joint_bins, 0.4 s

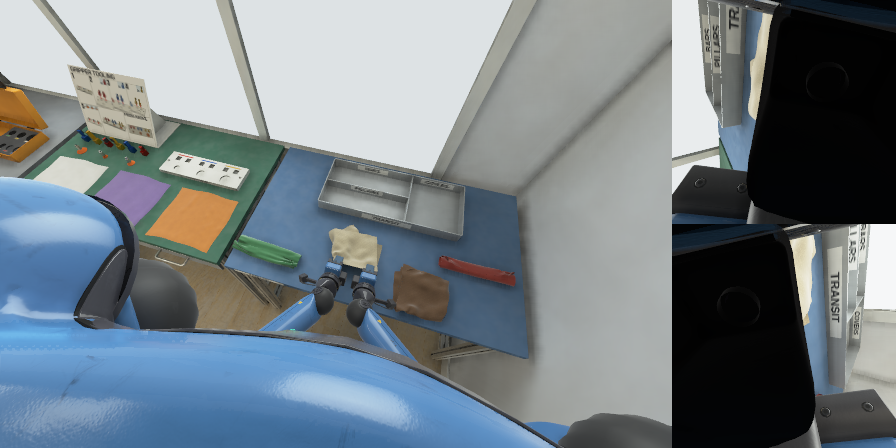R joints -51 -9 84 -56 -50 -11, 437 0 43, 82 0 -57, 57 0 82, 3. L joints -31 -20 93 -51 -33 -25, 437 113 43, 82 0 -57, -57 0 -82, 4. Torso joints 808. Base. Camera 95 20 897, 49 15 -86, 29 -96 0

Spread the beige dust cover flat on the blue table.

118 125 124 121 124 143 17 117 123 124 111 125 152 0 128 128 128 128
